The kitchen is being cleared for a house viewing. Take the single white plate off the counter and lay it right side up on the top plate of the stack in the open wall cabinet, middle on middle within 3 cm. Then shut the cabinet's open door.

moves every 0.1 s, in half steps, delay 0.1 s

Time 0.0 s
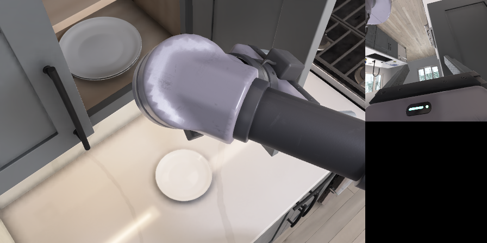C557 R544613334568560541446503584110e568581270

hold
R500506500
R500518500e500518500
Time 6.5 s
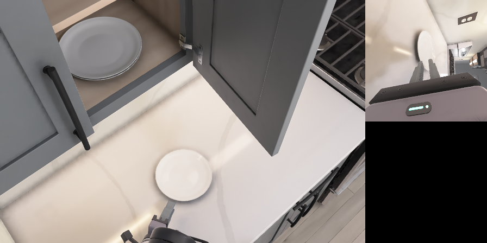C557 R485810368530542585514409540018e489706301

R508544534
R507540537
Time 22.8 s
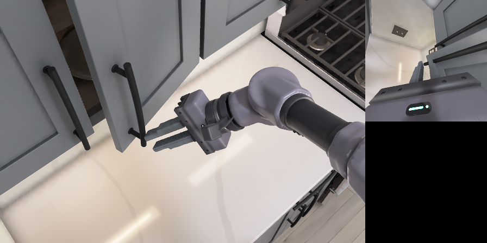C557 R476675352420560504447427544018e561604284

R452500531497494506500
R463500524498496504500
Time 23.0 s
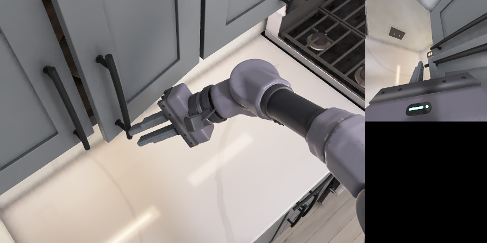C557 R470675355419559502447427543018e558605290

R473500520500498503500
R486500511
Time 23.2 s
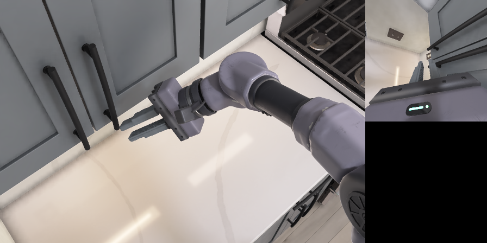C557 R466675358419558500447427543018e556606293

R496498504500500503500
hold
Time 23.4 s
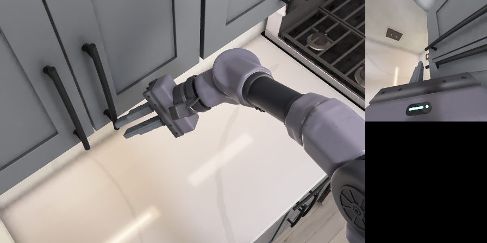C557 R465675359418558499448427543018e555606293

hold
R511496495500500500540
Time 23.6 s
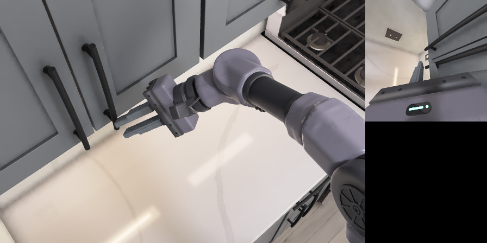C557 R465675359418557499448426543018e555606293

R526490487500500500540
R546482476500500500540
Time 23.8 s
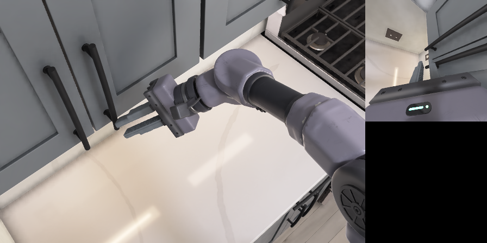C557 R467674358418557499448426543018e557605291

R560476468500500500540
R565474464500500500540
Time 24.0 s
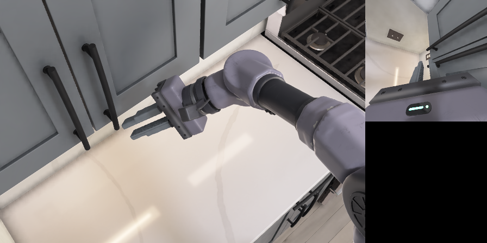C557 R474671354418557500449426543045e561604286

R563476465500500500540
R549480473499498499540
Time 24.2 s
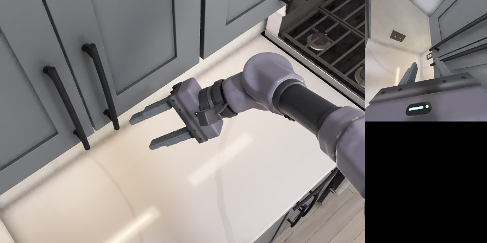C557 R481668350418557501449425543058e564603279

R532488481499498499540
R514494492500498497540
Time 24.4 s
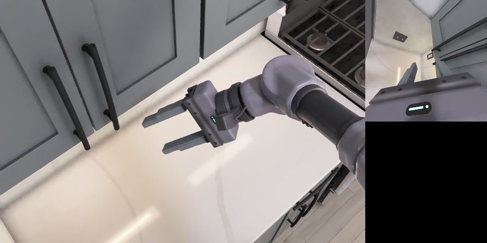C557 R485667348418557500449426543068e565602276

R504498499499500499540
R500500500500500500520
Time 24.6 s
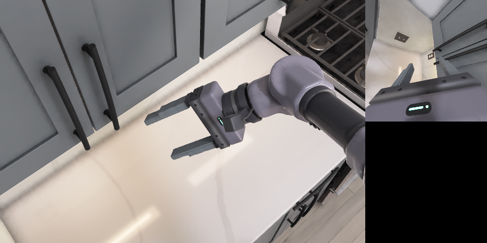C557 R486666348418557500448426543098e566602276

hold
hold
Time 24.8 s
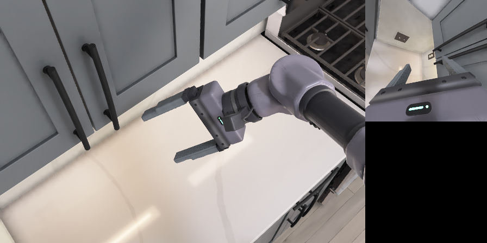C557 R486666348418557500448426543110e566602276

hold
hold
